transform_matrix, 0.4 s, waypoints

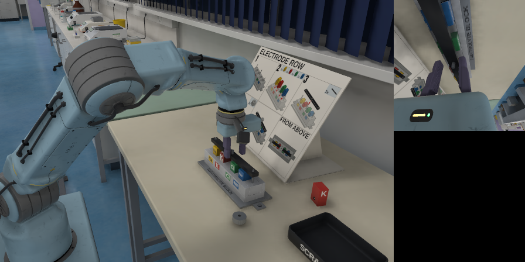R 530 -104 84, 0 0 -100, -100 0 0, 33. Base. Camera 153 -728 484, 38 82 -43, 91 -42 -1
matrix: -0.003 -1.000 -0.003 0.530 -1.000 0.003 0.000 -0.104 0.000 0.003 -1.000 0.084; gripper: 0.033
base: 0.000 0.000 0.000

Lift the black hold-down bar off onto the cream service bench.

matrix: -0.002 -1.000 -0.002 0.531 -1.000 0.002 0.000 -0.104 0.000 0.002 -1.000 0.083; gripper: 0.000
